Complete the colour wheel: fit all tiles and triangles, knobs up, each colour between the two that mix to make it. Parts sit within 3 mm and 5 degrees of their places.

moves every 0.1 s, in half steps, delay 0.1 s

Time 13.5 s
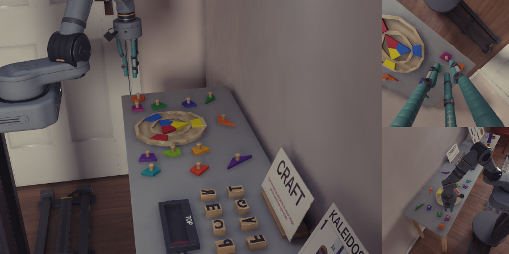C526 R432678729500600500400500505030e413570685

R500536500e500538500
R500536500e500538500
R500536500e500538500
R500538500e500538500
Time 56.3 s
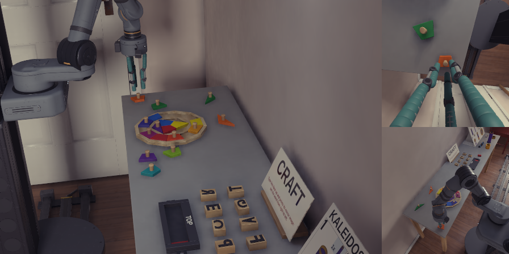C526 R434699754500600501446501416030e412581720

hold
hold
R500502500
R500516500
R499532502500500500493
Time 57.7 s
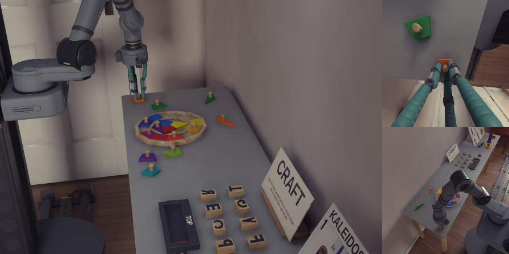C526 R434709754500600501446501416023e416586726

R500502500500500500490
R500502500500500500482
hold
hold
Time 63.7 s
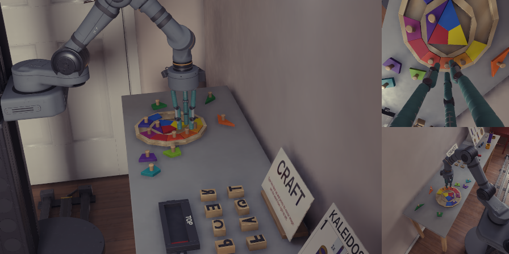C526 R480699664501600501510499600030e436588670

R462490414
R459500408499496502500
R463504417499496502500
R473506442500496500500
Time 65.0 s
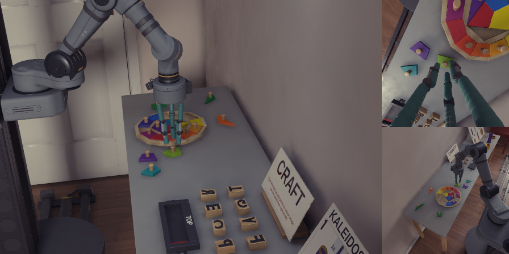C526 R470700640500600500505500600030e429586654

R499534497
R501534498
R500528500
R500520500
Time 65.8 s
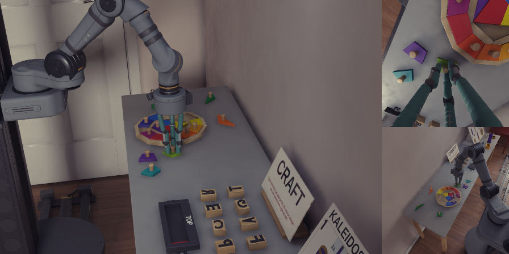C526 R470709639500600500505500600022e433591652

R500502500500500500490
R499502502500500500484
hold
hold
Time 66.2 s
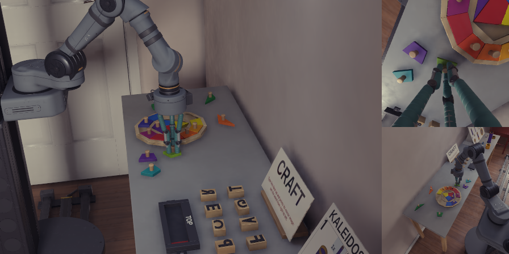C526 R470709639501600500505500600014e433591652

hold
hold
hold
hold
R500480500502506501500
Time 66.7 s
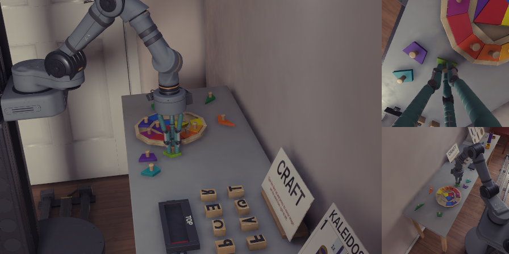C526 R470709639501600500505500600014e433591652

R501458503502516501500
R505448512500532500500
R509452527497546501500
R516462557499552502500
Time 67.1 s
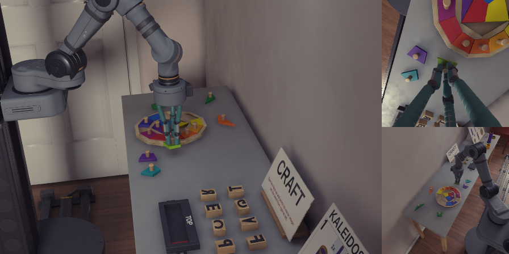C526 R470700641501600501522499597014e430587654

R522472582500556500500
R525482597500558500500
R527490603500558500500
R527498603500558500500
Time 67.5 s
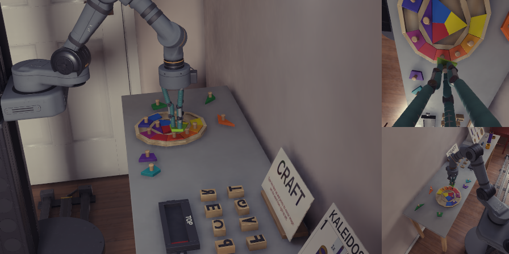C526 R475695659500600500560500580014e429584667

R529502604500560500500
R529504604500558500500
R527506603500556500500
R525506593501552498500
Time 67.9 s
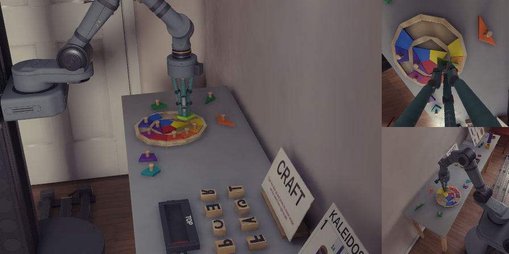C526 R480695682500600500588500547014e434585682

R521506580501546498500
R515504555501532498500
R508502533501520498500
R504504513
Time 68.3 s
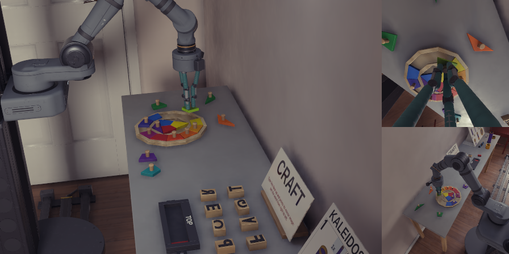C526 R484696698501600500598499517014e437587694

R501508503
R500508500
R500506500
R500504500
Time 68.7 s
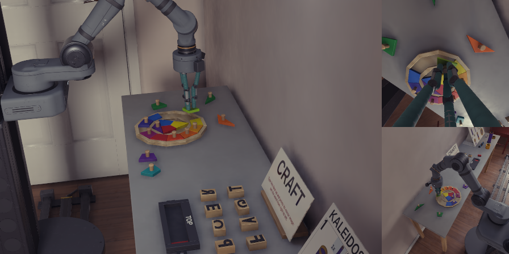C526 R484698699501600501599499517014e438588695

hold
R500500500499502502500
R500500500
R500500500500500500500
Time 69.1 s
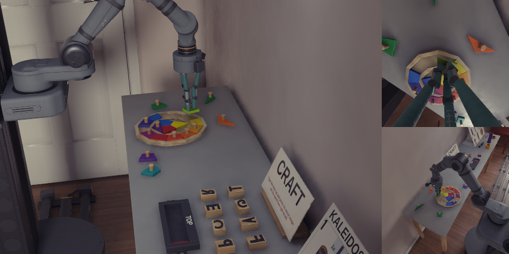C526 R485698699500600500599500516014e438588695

hold
hold
R500512500500498500500
R500524500500496500500
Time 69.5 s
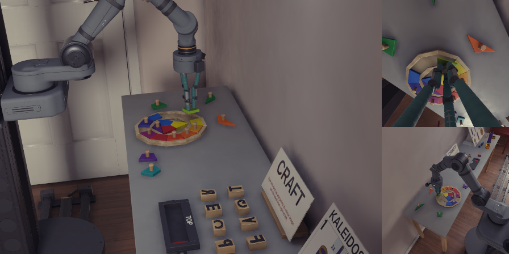C526 R484699699500600500599500516014e439588695

R500528500
R500524500
R498518499
R500516500
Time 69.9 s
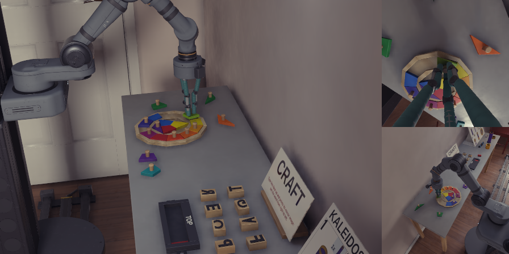C526 R484704698500600500598500518014e441590695

R500514500
R500512500
R500508500
hold
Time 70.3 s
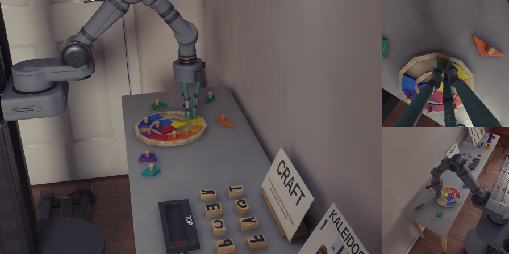C526 R484707698500600500598499518014e442592695

hold
R500500500
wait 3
R500500500500500500511
hold
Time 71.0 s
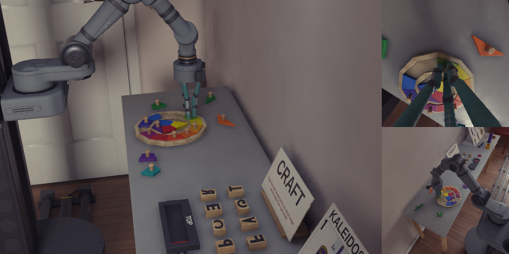C526 R484707698500600500598500518014e442592695

hold
hold
hold
hold
R500482500500498500505
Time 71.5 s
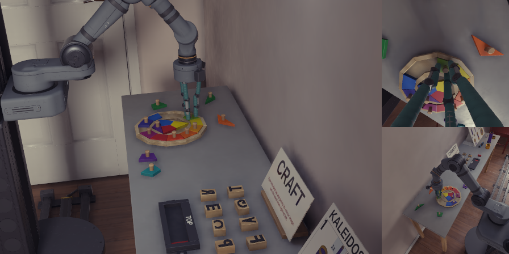C526 R484707699501600500598499518025e442591695

R503462499
R515456496500494500500
R535462493500492500500
R568478489499490502500
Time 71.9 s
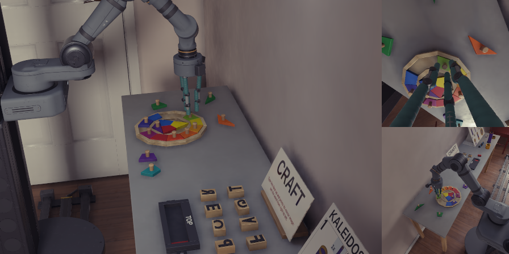C526 R486700698501600500598499520030e440589695

R597492486499490502500
R604502485500490500500
R595506485501492498500
R566508488501494498500
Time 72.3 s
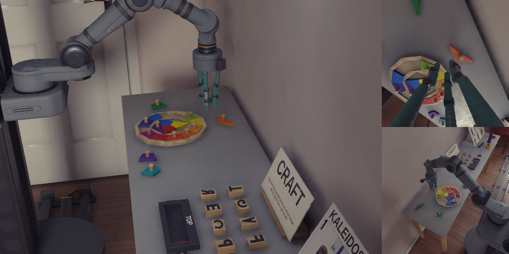C526 R504697696499600500596501527030e450600693

R541508494
R521510497
R509510500
R502508501
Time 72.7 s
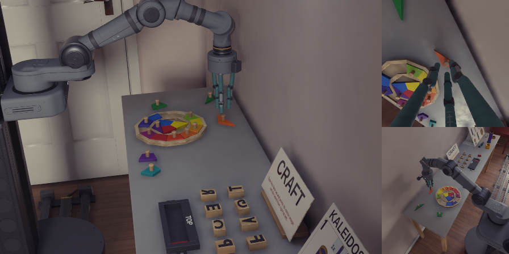C526 R514699694499600501595500530030e457611692

hold
hold
hold
R500514500
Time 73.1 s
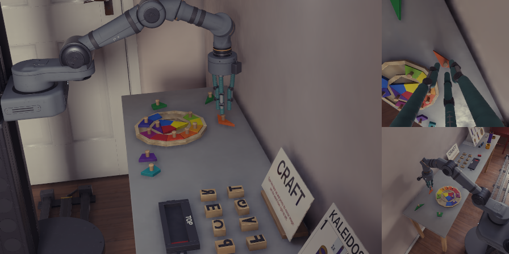C526 R514700694500600501595500530030e457611692

R501526498500500500493
R501534498
R500534500
R499528502
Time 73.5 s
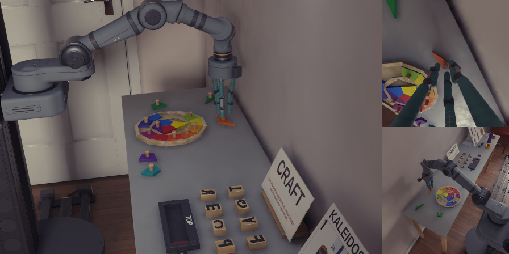C526 R514704694500600501595500530025e458613692

R502520501
hold
hold
R500504500500500500477
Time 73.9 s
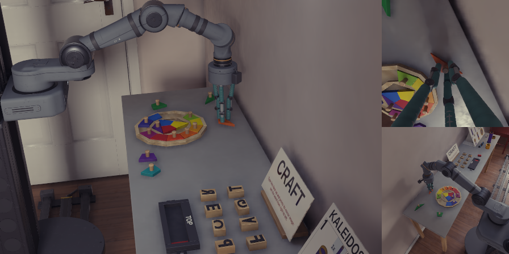C526 R514709694500600501595500530023e459615692

hold
hold
hold
hold
hold
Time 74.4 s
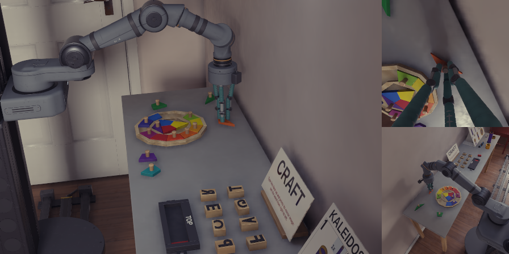C526 R514709694500600500595500530016e459615692

hold
hold
hold
hold
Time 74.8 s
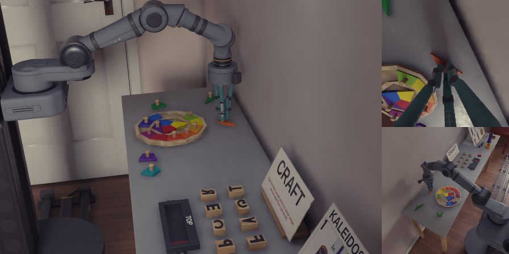C526 R514709694500600500595500530014e459615692

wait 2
R500480500500486500500
R498460499500468500500
R486448493500440500500
R468450484500416500500
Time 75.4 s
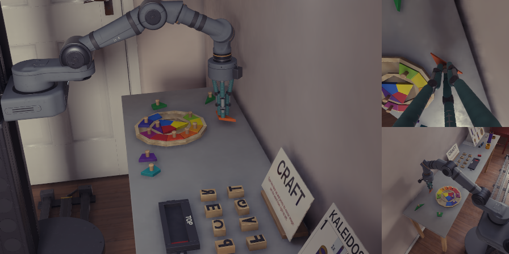C526 R513703694500600500589500546014e458613692

R436460471502400501500
R407474458501392503500
R389486449501390503500
R385496449501392503500
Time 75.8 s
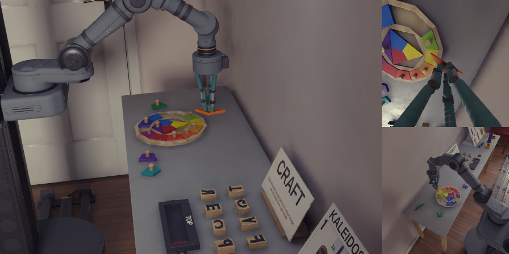C526 R498696687501600500533499595014e447597686

R394504454501402503500
R409508459501416503500
R435506470500440504500
R462502483498464504500
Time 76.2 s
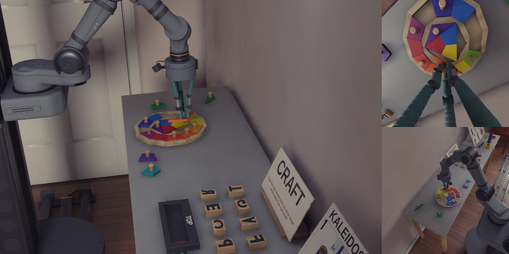C526 R476697676501600501462499592014e431584676

R483506494499482502500
R495510497
R500508500
R502506501
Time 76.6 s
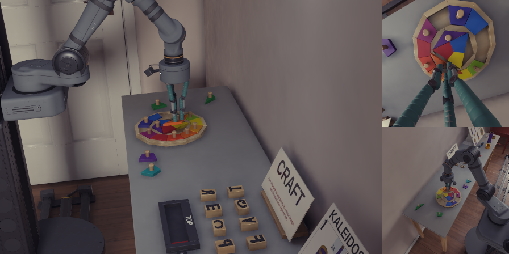C526 R474698675500600501454500589014e430584675

hold
R500502500
hold
hold
hold
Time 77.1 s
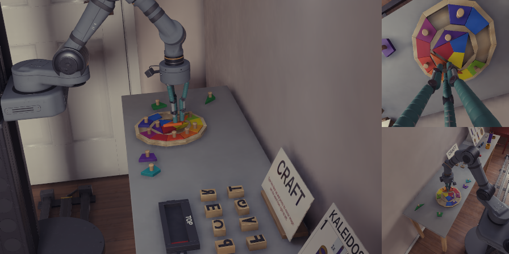C526 R474699675500600501455500589014e431584675

R500510500500502500500
R500520500
R502524501
R502522501
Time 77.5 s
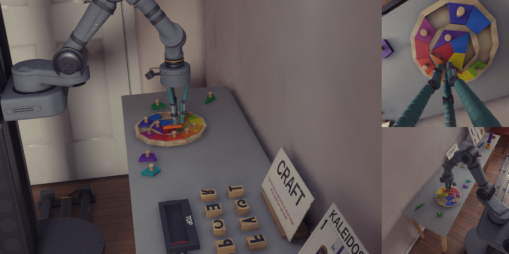C526 R474701675500600501456500590014e432585675

R500518500
R498516499
R500514500
R500512500
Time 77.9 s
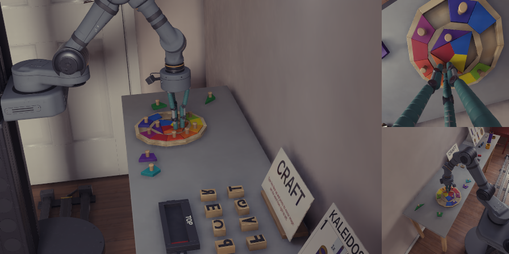C526 R474706675500600501455500590014e435587675

hold
R500502500
hold
hold
R500500500500500500511
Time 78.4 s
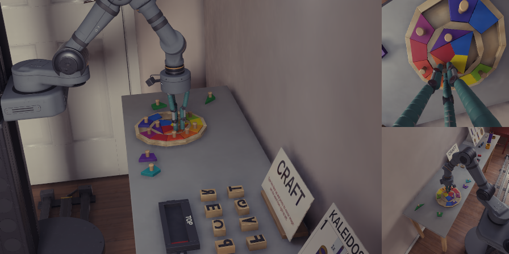C526 R474707675500600501456500590014e436588675

hold
hold
R500502500
hold
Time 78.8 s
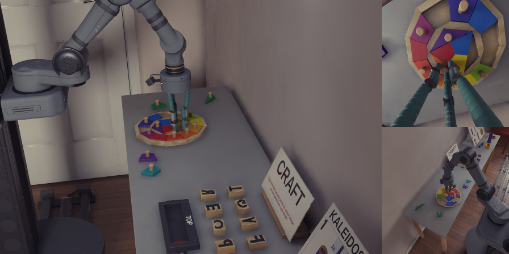C526 R474707675500600500455500590025e436588675

hold
R500482500500500500505
R499460497
R495454488
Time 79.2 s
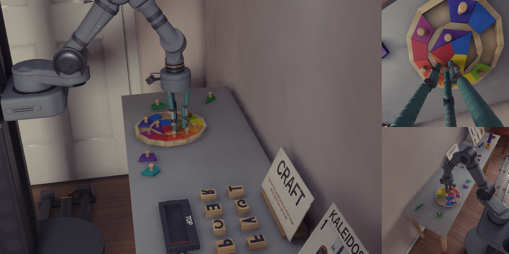C526 R474704675500600501456500590028e435587675

R484464474
R470478449
R457488429
R448494416
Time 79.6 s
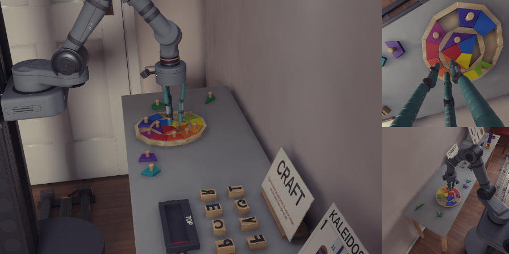C526 R469697667501600500455500589029e428582672

R445496412500498500500
R445500412
R445504412499498502500
R451506420
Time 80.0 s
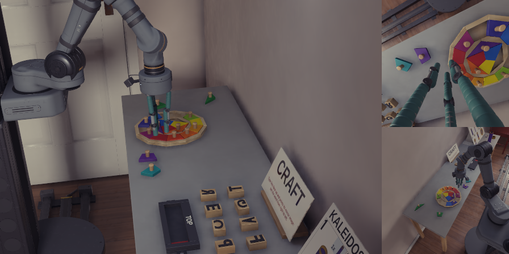C526 R458697648501600501454500589029e419580660

R459506430
R470506452
R480508472
R493510487
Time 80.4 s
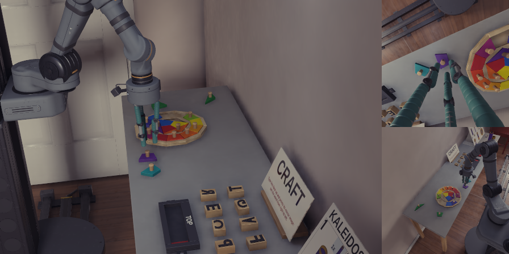C526 R450698635501600501454500589029e414580651

R499510497
R502508501
hold
R500502500
